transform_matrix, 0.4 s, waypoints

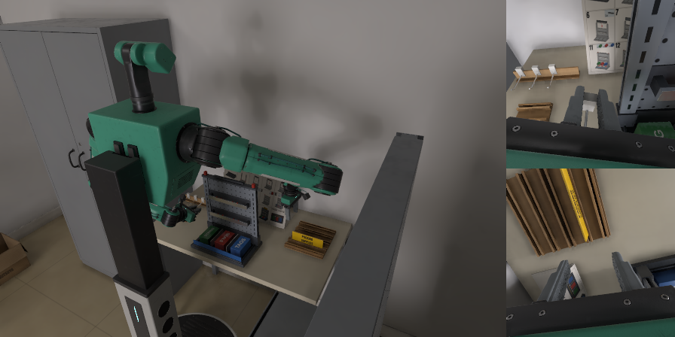R 511 -350 186, 5 -2 -100, -99 12 -5, 59. L 384 130 146, 93 3 -36, -7 -97 -25, 19. Base. Camera -706 -856 1149, 76 44 -48, 49 -87 -4
right matrix: -0.124 -0.991 0.049 0.511 -0.992 0.123 -0.022 -0.350 0.016 -0.052 -0.999 0.186; gripper: 0.059
left matrix: 0.358 -0.068 0.931 0.384 -0.258 -0.966 0.028 0.130 0.898 -0.250 -0.363 0.146; gripper: 0.019
base: 0.000 0.000 0.000

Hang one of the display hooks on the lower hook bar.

right matrix: -0.124 -0.991 0.049 0.511 -0.992 0.123 -0.022 -0.351 0.016 -0.052 -0.999 0.186
left matrix: 0.338 -0.025 0.941 0.337 -0.100 -0.995 0.009 0.009 0.936 -0.097 -0.339 0.201; gripper: 0.000
